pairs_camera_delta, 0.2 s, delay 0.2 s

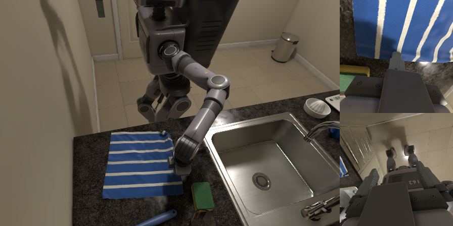R -317 -473 943, -7 67 74, -28 -72 63, 94. L 29 226 810, -11 56 82, -15 -82 55, 0. Camera 1677, 7 -67 -74

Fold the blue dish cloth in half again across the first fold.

R: position x=+0 y=+0 z=+0 | L: position x=-10 y=-43 z=+38 rotation rx=+0.1 ry=+0.0 rz=+0.0
